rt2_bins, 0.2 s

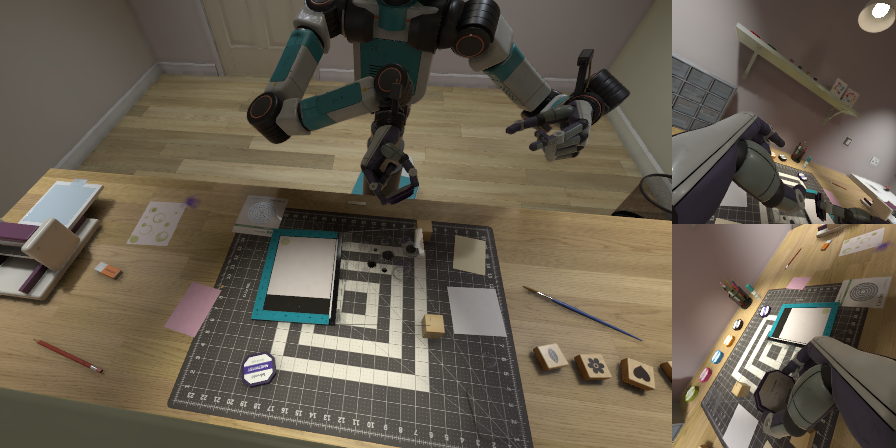R 524 129 924, 57 71 -42, 51 -71 -49, 33, tips 15 8 123, 15 78 123, 7 33 70, -8 28 65, -17 31 57. L 430 327 1037, 44 -86 -24, -88 -38 -27, 35, tips 15 -11 123, 16 -86 122, 6 -35 84, -8 -31 77, -18 -32 68. Camera 970 179 1403, -55 -23 -80, -35 94 -3

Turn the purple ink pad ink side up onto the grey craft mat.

0 121 136 139 146 109 133 208 128 128 128 128 128 128 128 128 128 128 128 128 128 128 128 133 124 125 134 107 111 112 128 128 128 128 128 128 128 128 128 128 128 128 128 128 128
